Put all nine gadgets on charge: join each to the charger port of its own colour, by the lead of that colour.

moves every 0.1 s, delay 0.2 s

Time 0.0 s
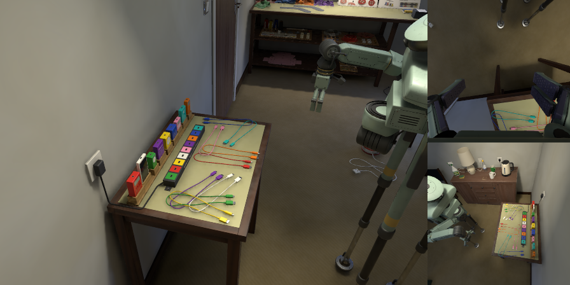C536 R617673559499600500460500408120e705633554

hold
B502498500
B507492500
B514485500
B520478499
B526472499
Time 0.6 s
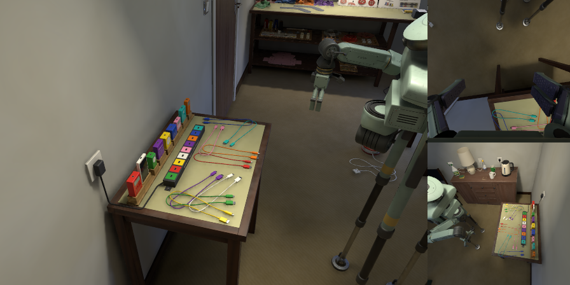C536 R617673561499600500460500408120e704633556

B530467499
B533463499
B534462499
B535462499
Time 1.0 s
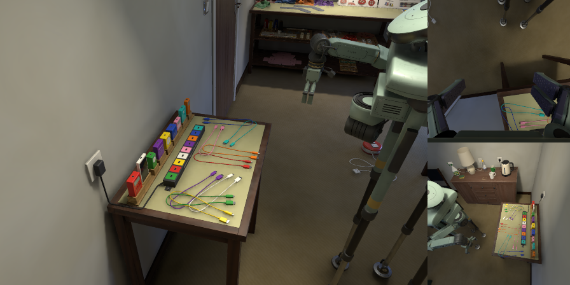C536 R611673579499600500460500408120e700633571

B534463500
B531467500
B527471499
B521477499
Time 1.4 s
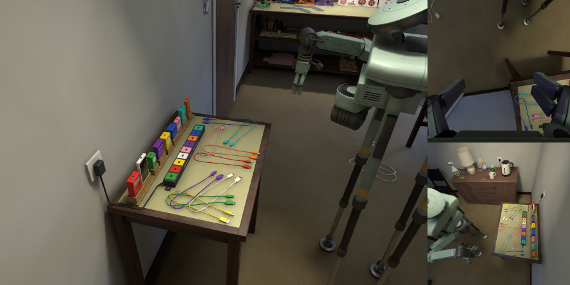C536 R604673600499600500460500409120e693633593

B515483500
B508490500
hold
hold
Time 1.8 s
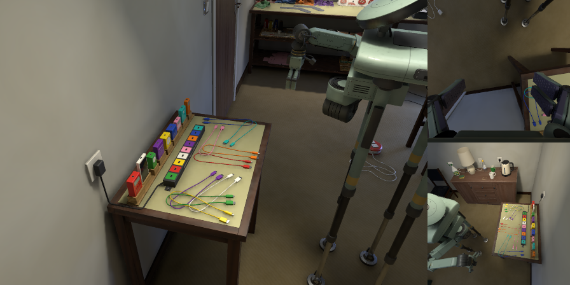C536 R600673613499600500459500409120e688634607

hold
hold
hold
hold
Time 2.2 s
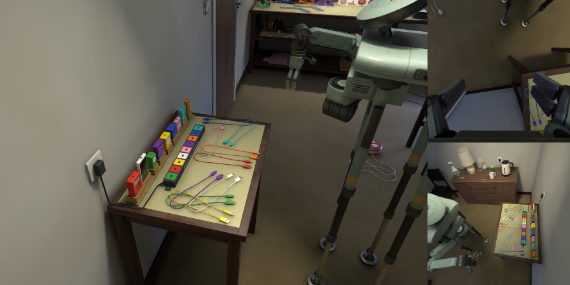C536 R600673613499600500459500409120e688633608

hold
R499500499
R495500497499500502500
R489501493497500504500
R484501488495500505500e495502505
R478501484492499507500e494500505
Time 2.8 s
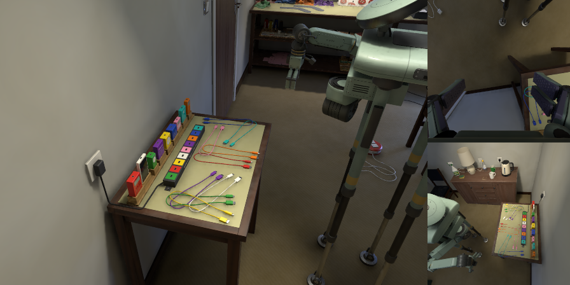C536 R599673612498600499459499409120e688634608

R471500478490499509500e491502508
R466497473488500511500e490505510
R463494468486501512500e489507511
R460490463483502513500e487508512
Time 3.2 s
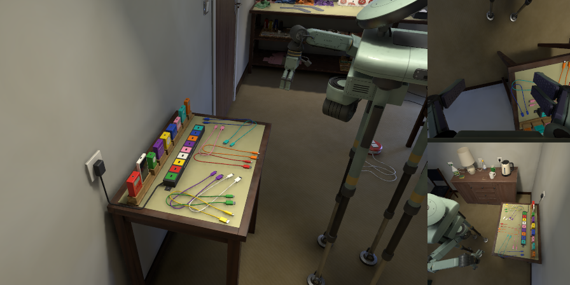C536 R590673605488599488461484409120e684634611

R457486457479502514500e485510514
R455480454476503514500e484509514
R456473452474504513500e481509514
R456465451471505512500e478511515
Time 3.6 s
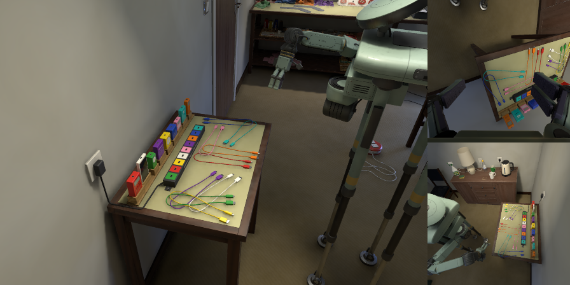C536 R573669588470589464464455418120e678637616

R457458451467506510500e475514516
R458453454464507508500e474515516
R459447458461509505500e471515515
R461445466459509501500e470516514
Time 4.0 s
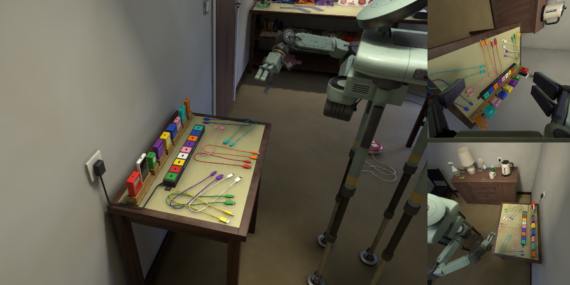C536 R554654566455561435469421448120e667640622

R460444474457510497500e467516513
R458448483456511493500e465515511
R458455491456511489500e464518510
R455463498456511485500e463518509
